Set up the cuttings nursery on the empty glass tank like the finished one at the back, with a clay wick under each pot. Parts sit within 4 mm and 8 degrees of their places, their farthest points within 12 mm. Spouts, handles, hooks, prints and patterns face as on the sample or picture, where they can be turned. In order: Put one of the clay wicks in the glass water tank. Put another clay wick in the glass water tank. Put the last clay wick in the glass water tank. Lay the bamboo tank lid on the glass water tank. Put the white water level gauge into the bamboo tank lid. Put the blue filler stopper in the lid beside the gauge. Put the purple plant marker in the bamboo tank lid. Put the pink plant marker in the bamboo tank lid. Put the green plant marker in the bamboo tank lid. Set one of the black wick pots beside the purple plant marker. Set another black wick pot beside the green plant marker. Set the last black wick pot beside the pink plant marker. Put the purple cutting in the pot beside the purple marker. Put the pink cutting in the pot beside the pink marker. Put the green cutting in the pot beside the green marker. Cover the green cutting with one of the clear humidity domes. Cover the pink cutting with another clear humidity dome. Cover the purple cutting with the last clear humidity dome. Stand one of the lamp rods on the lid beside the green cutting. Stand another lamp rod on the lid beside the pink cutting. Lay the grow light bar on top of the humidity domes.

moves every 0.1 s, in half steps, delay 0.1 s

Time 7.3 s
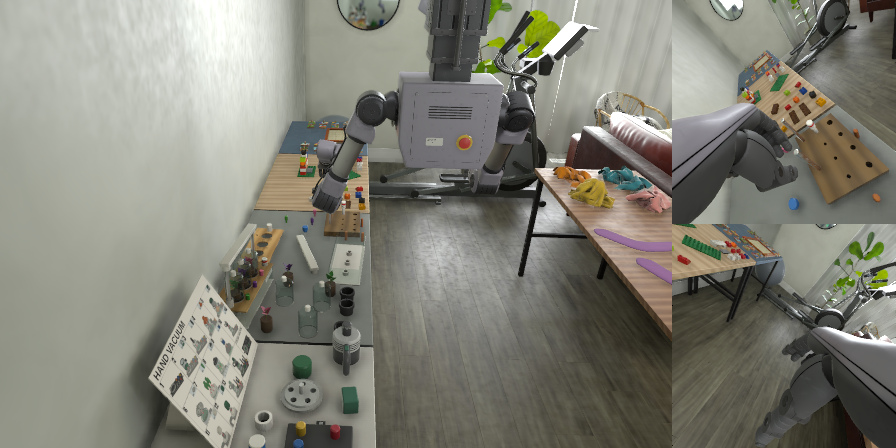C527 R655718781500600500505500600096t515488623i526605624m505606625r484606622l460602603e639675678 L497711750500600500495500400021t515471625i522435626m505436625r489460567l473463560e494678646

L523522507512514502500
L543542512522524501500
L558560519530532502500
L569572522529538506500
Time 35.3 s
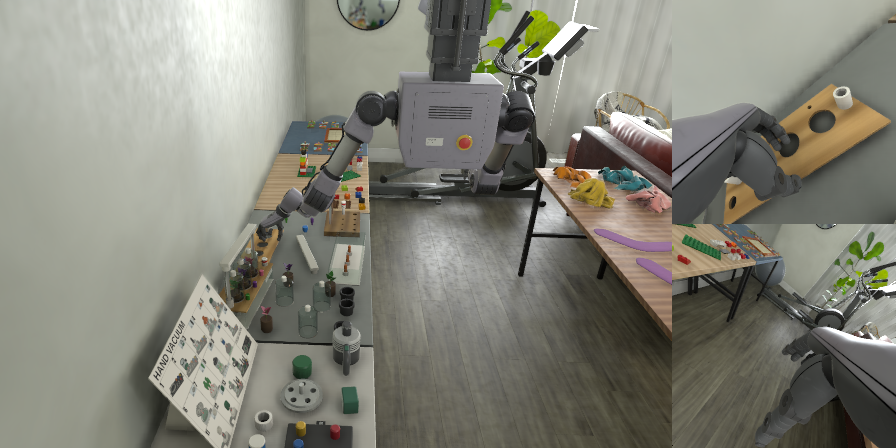C527 R655719781500600500505500600096t515488623i526605624m505606625r484606622l460602603e639675678 L435759715502600500599498487045t515483624i523423625m505423625r489460566l473462559e488675643

L502536500
L500534500500498500500t500498500i500501500m500502500
L500522500t500497500i500500501m500501500
L500508500t501491499i500503500m500503499r500500499l500500499
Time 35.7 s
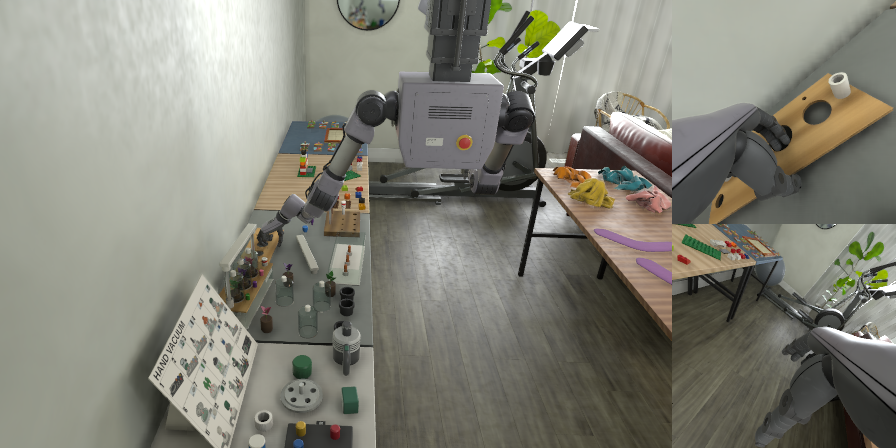C527 R655718781500600500505500600096t515488623i526605624m505606625r484606622l460602603e639675678 L435765716502600500599498488043t515482624i523423625m505424625r489460566l473462559e491677648

L498502500t500497500i500502500m500502500r500500501l500501500
Lt500496500i500505500m500504500
Lt500503500i500504500m500504500r500500501l500500501
Li500505500m500504500
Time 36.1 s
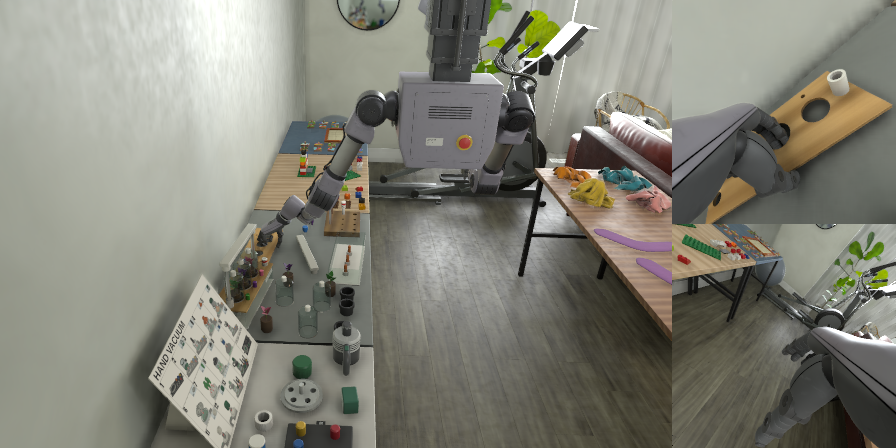C527 R655719781500600500505500600096t515488623i526605624m505606625r484606622l460602603e639675678 L435765716502600500599498488036t515478624i523427625m505427625r489460566l473463560e492677648

Lt500501500i500501500m500499500
Lt501487498i500505499m500504499r500500498l500500498
Lt502476495i499510498m500509497r500500497
L500496500t502470491i499514496m500513495r500500497l500500497
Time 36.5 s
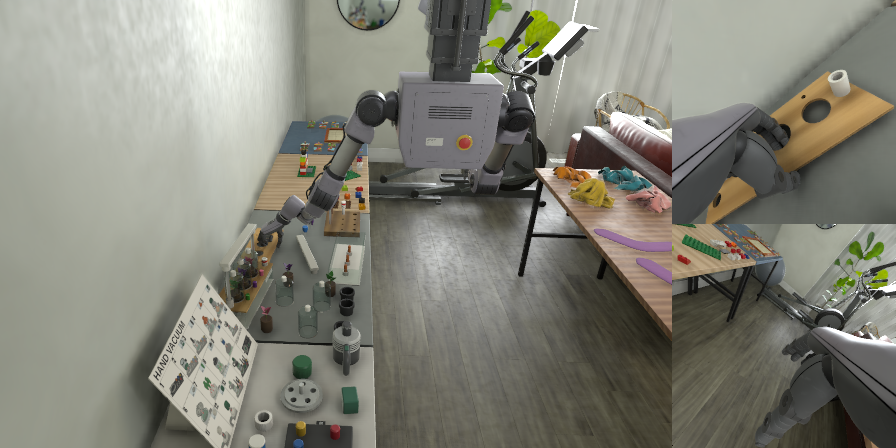C527 R655719781500600500505500600096t515488623i526605624m505606625r484606622l460602603e639675678 L435765716502600500599498488032t515476624i523429625m505429625r489460564l473463558e492677648

L500480500500502500500r500500497
L504458501500506500500t503472491i499516496m500515495r500500497l500500498
L516434498500520500500r500500497l500500498
L535420499500538500500r500500497l500500498
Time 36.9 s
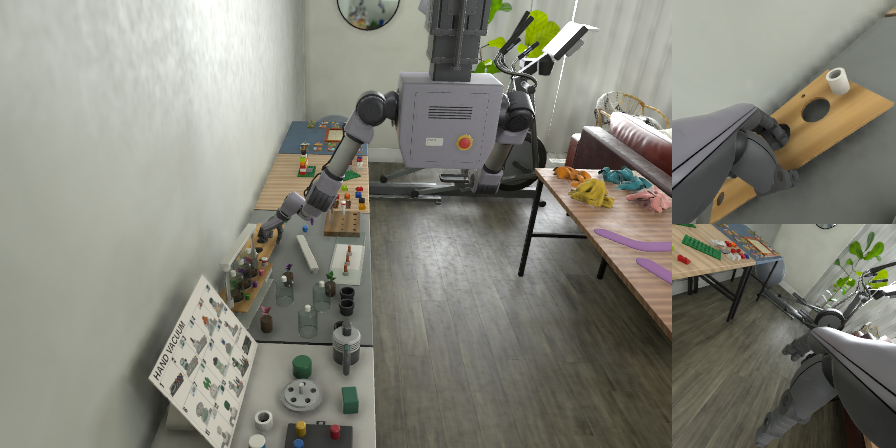C527 R655718781500600500505500600096t515488623i526605624m505606625r484606622l460602603e639675678 L438754716501600500597499477032t514476624i523429625m505429625r489460560l473462555e487675641

L551430499500554500500r500499497l500500498
L559454501500562500500
L565474499500568498500r500499498l500499498
L565486499500570498500
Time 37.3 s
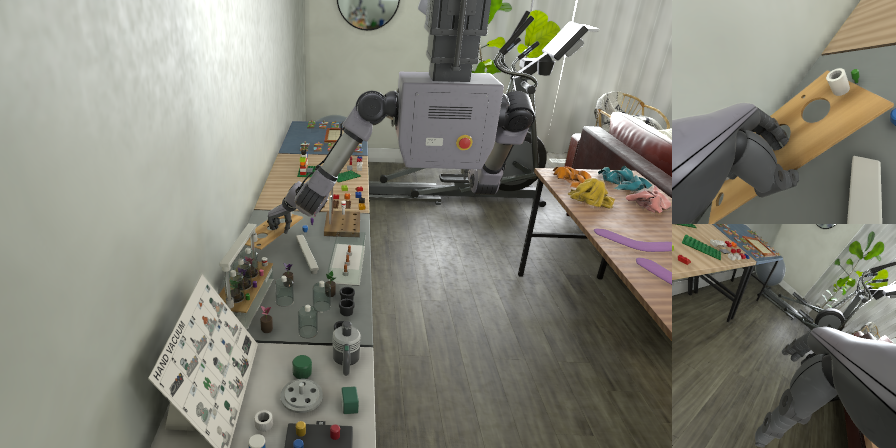C527 R655719781500600500505500600096t515488623i526605624m505606625r484606622l460602603e639675678 L449746715501600499580498440032t515476624i523429625m505429625r488459558l473462554e481669625

L563492499500570500500
L563494499500570500500r500499499l500499498
L561494495500570498500
L560496493500570498500
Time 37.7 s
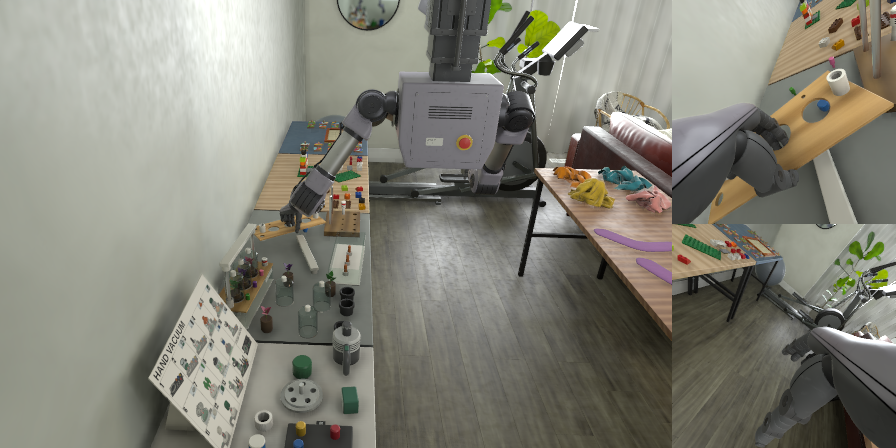C527 R655718781500600500505500600096t515488623i526605624m505606625r484606622l460602603e639675678 L464744714500600498533498406032t515476624i523430625m505429625r488458556l472461551e479665618

L558496488502570498500
L557494484502570498500
L554494478500570500500
L552494475500570500500
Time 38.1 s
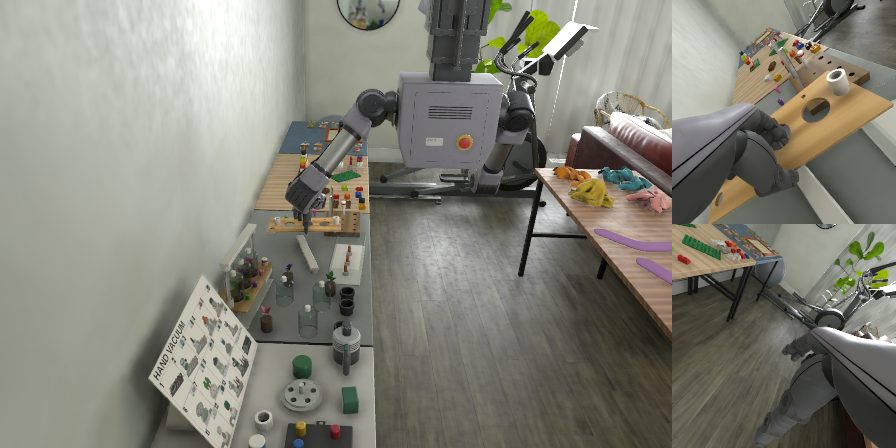C527 R655719781500600500505500600096t515488623i526605624m505606625r484606622l460602603e639675678 L475743711499600498489498401032t515476624i523429625m505429625r488458556l472461551e474660615

L551494471500570498500
L547496469500570498500
L546494464500570498500
L546494460500570498500
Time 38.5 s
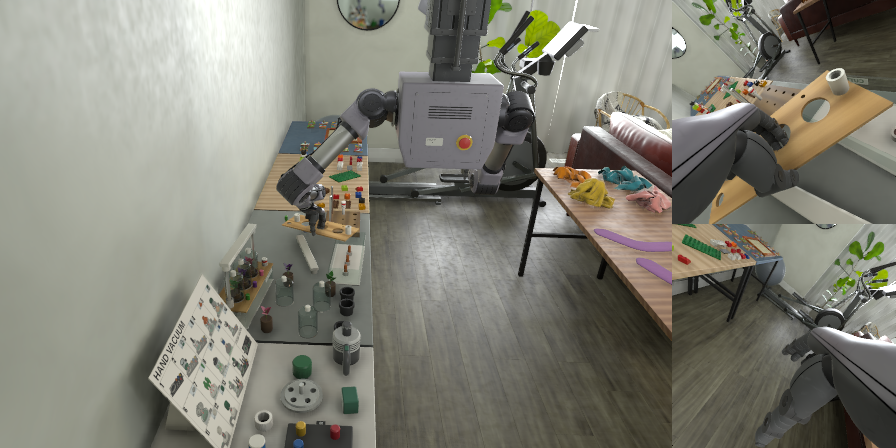C527 R655718781500600500505500600096t515488623i526605624m505606625r484606622l460602603e639675678 L487742703498600499435498424032t515476624i523429625m505429625r488458556l472461551e468654616

L543496456500570498500
L543496454500570498500t505471491r500499499l500499500
L542494452498570500500
L542494452498570500500
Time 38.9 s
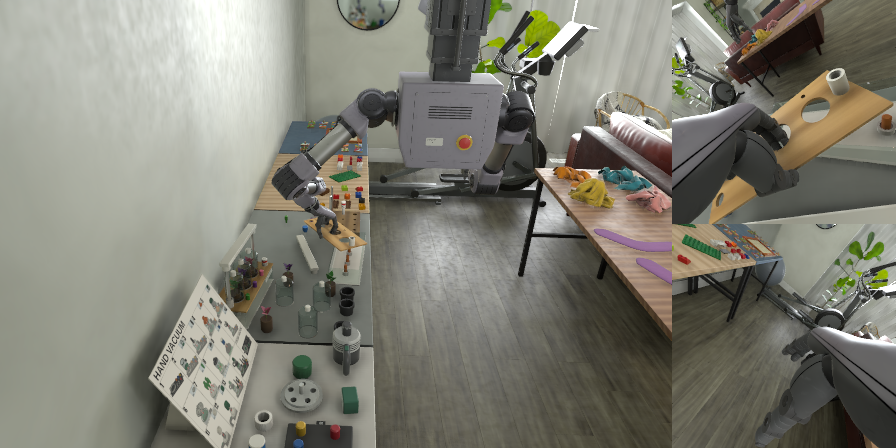C527 R655719781500600500505500600096t515488623i526605624m505606625r484606622l460602603e639675678 L495741694497600499408497460032t516476624i523429625m505429625r488457556l472460551e466652617

L539496453498568498500
L539500455500566498500
L529510468500550498500
L517520478498530498500
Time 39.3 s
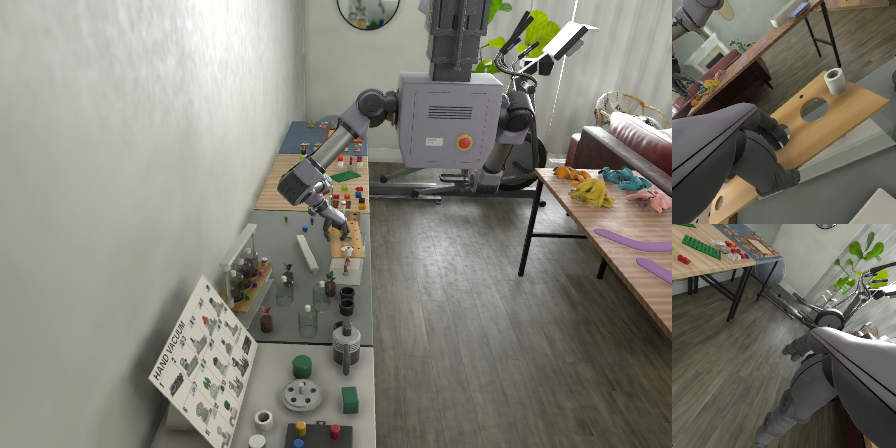C527 R655719781500600500505500600096t515488623i526605624m505606625r484606622l460602603e639675678 L504742684498600501400498508032t516476624i523429625m505430625r488457555l472460551e472658616

L507516491498514500500t502471490
L502508498
hold
hold
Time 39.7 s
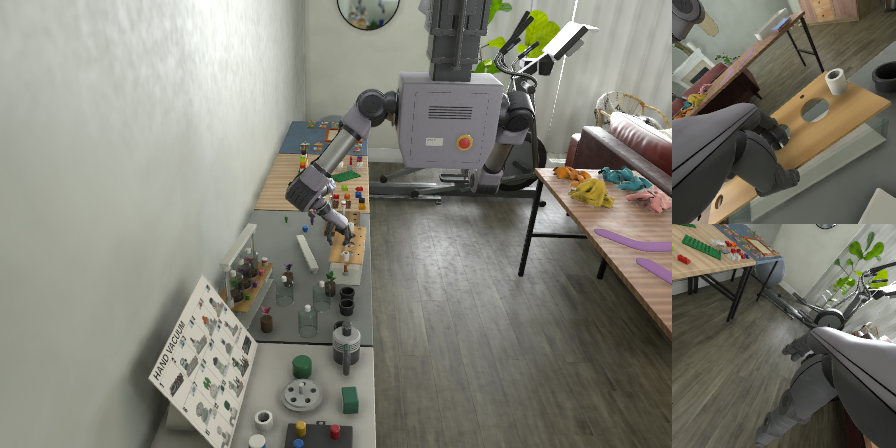C527 R655719781500600500505500600096t515488623i526605624m505606625r484606622l460602603e639675678 L504744683498600500401498512032t516476624i523429625m505429625r488457555l472460551e476662617

hold
L500500500
L498504500502500498500
L498508500502502498500
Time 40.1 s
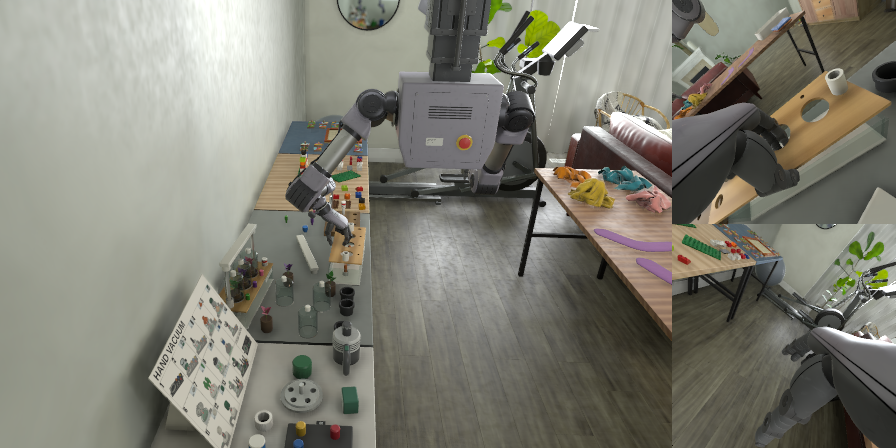C527 R655719781500600500505500600096t515488623i526605624m505606625r484606622l460602603e639675678 L504745683499600501401499512032t516476624i523429625m505429625r488457555l472460551e476662617

L498510500502502498500
L500510500503502496500
L498510500503502496500
L498510500
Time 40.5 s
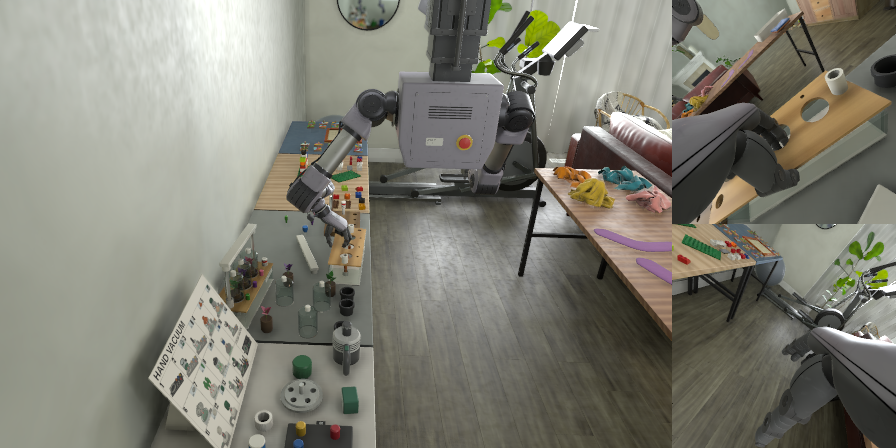C527 R655719781500600500505500600096t515488623i526605624m505606625r484606622l460602603e639675678 L504747683500600502401500514032t515476624i523429625m505429625r488457555l472460551e477663617

L500510500
L502510500
L500510500
L500510500
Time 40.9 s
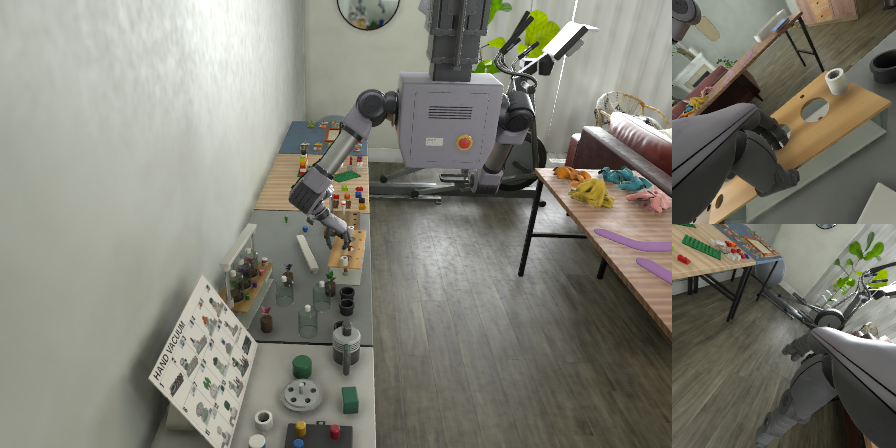C527 R655719781500600500505500600096t515488623i526605624m505606625r484606622l460602603e639675678 L504750683501600502401500514032t515476624i523429625m505429625r488457555l472460551e478664617

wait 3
L500502500t502478494i499512497m500511497
Lt500493498i500504499m500504499
Lt500501500i500499500m500499500
L498502500
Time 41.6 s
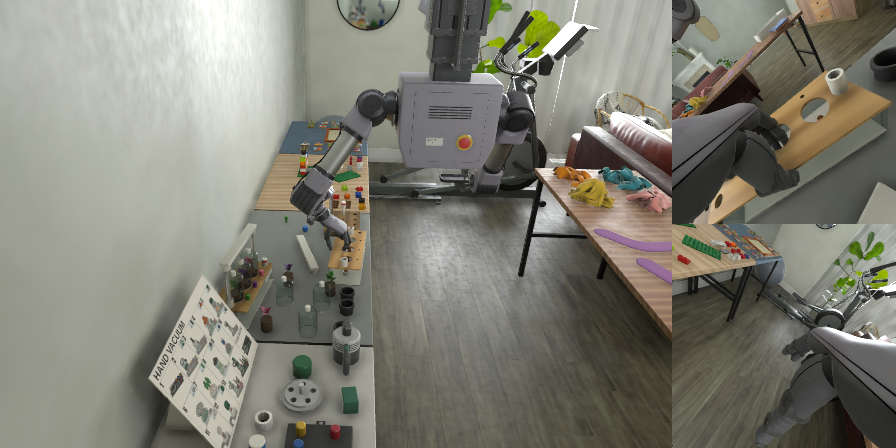C527 R655719781500600500505500600096t515488623i526605624m505606625r484606622l460602603e639675678 L504750683501600502401500514034t515477624i523428625m505428625r488457555l472460551e479665617

Li500499500
Lt500501500m500499500
Lt500503500i500498500m500497500
Lt500504500i500497500m500497500
Lt500502500i500497500
